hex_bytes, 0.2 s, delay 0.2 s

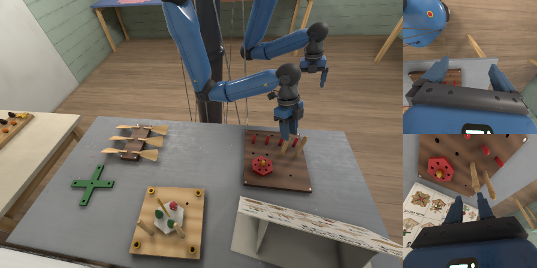R 285 553 456, 18 94 -29, 83 1 55, 35. L 459 548 744, 15 98 -13, 94 -18 -30, 94. Base. Camera 721, -6 76 65, 100 8 0

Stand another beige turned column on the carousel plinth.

80B80E812800800800A15800800800800800800000800800800
